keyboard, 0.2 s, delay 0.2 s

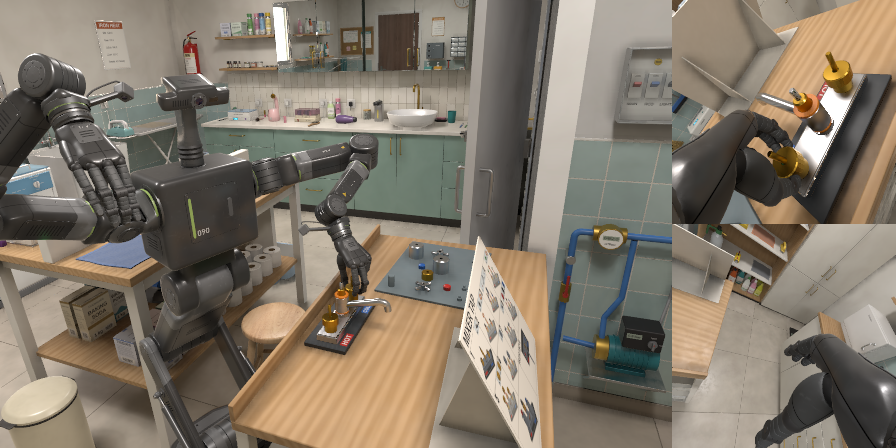R -367 237 699, 0 100 0, 72 0 -69, 96, tips 15 -12 123, 21 106 124, 4 106 125, -13 107 122, -28 104 102. L 19 630 1099, 2 100 -3, -57 3 82, 33, tips 16 -23 124, 24 -70 125, 6 -71 126, -10 -41 57, -22 -41 51. Base. Camera 703, -1 37 93, 100 4 0

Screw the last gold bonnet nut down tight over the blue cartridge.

L> e11 x15 thumb 0 2 1 index 1 -1 0
